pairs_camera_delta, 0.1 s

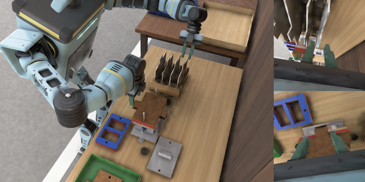R -8 33 1066, 1 65 76, 41 -69 59, 56. L 254 -180 1197, -19 92 33, 91 29 -28, 24. Base. Camera 1005, -2 -64 -77

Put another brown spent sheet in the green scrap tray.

R: position x=+5 y=-4 z=+3 rotation rx=+0.1 ry=+0.2 rz=-0.2 | L: position x=+0 y=+0 z=+0 | base forward=+0 left=+0 turn_left=+0.0
